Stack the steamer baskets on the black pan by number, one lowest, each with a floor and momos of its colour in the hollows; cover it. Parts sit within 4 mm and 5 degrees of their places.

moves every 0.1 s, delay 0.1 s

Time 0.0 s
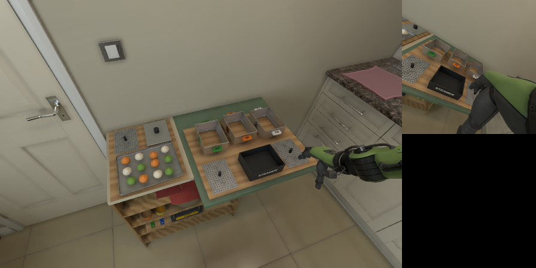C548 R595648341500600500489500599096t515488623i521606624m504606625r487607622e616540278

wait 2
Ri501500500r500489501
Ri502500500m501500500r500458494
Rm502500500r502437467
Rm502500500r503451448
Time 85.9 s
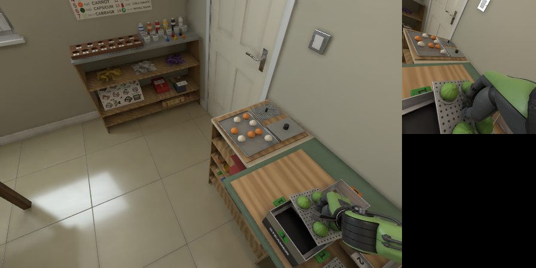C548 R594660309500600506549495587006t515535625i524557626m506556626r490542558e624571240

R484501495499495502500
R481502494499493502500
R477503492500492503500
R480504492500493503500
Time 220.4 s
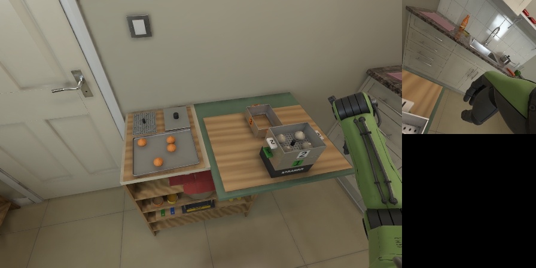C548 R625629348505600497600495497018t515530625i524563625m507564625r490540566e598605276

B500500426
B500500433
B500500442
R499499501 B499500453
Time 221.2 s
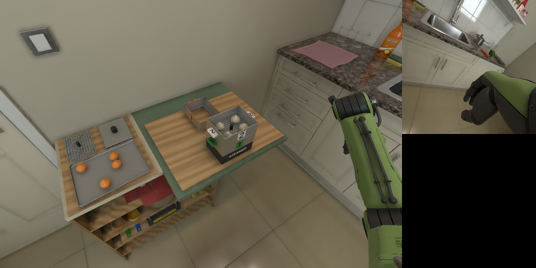C548 R625629348505600497600495497018t515530625i524563625m507564625r490540566e596605280

B520500502
B534500501
B546500501
B555500501
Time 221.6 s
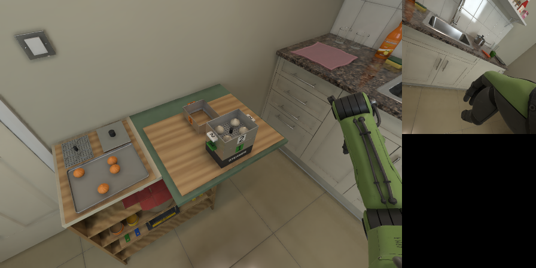C547 R625629349505600498600495497018t515530625i524563625m507564625r490540566e596605280

B561500501
B565500500
B566500500
B563500500
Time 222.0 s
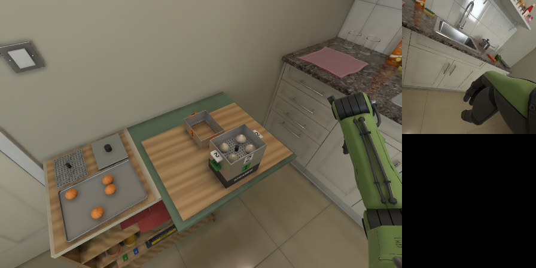C548 R625629348505600497600495497018t515530625i524563625m507564625r490540566e596605283

B557500500
B549500499
B539500499
B527500500
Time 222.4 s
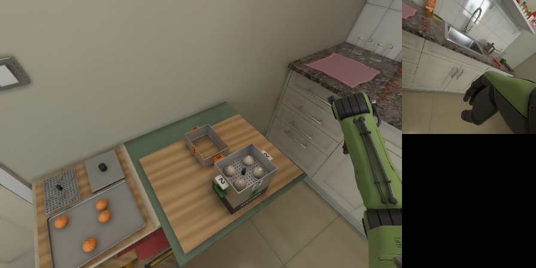C548 R625629348505600497600495497018t515530625i524563625m507564625r490540566e597605278

B513500500
B503500505
B499500516
B499500532
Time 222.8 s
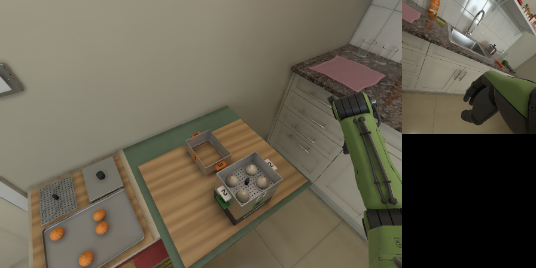C548 R625629348505600497600495497018t515530625i524563625m507564625r490540566e596605280

R498500502 B500500547
B500500560
B500500569
R499499499 B500500573
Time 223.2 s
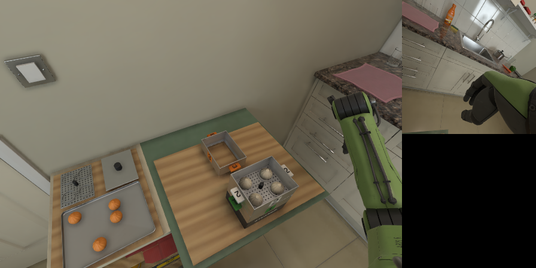C548 R625629348505600497600495497018t515530625i524563625m507564625r490540566e595605281

R499499499 B500500574
B500500572
B500500566
B500500557
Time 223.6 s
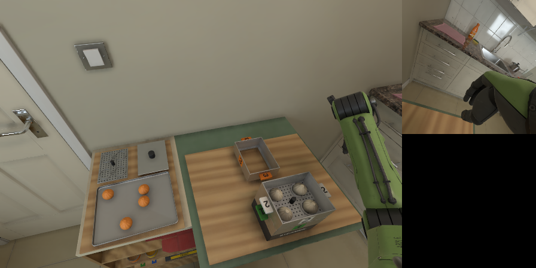C548 R625629348505600497600495498018t515530625i524563625m507564625r490540566e595605281

B500500544
B500500530
R501500499 B501500514
R502500499
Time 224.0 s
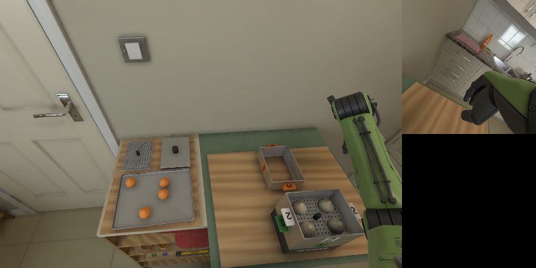C548 R625629348505600497600495497018t515530625i524563625m507564625r490540566e597605279

hold
hold
hold
hold
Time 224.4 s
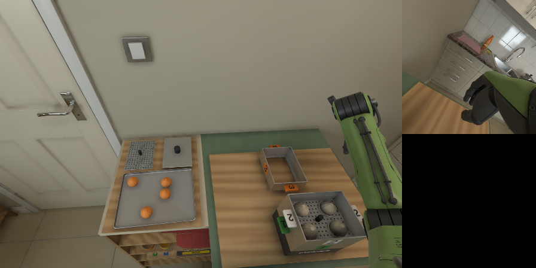C548 R625629348505600497600495497018t515530625i524563625m507564625r490540566e597605279

hold
R497504502500500501500
R493509504499500503500
R486517508498499506500
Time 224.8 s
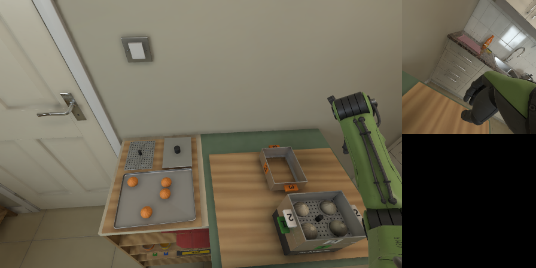C548 R624630349504600497600496497018t515530625i524563625m507564625r490540566e595605280

R481524512497499508500
R476531515497499510500
R473534517496499511500
R471536518496498511500
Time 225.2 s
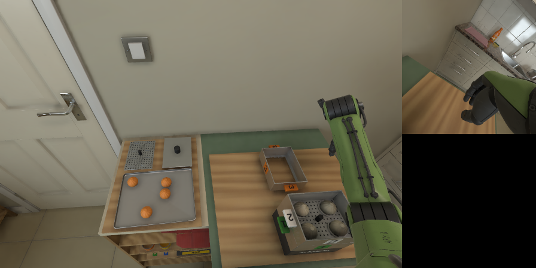C548 R616641353491599493600508499018t515530625i524563625m507564625r490540566e587608286

R471536517496498511500
R473533516497499510500
R477528514497499508500
R484520510498499506500
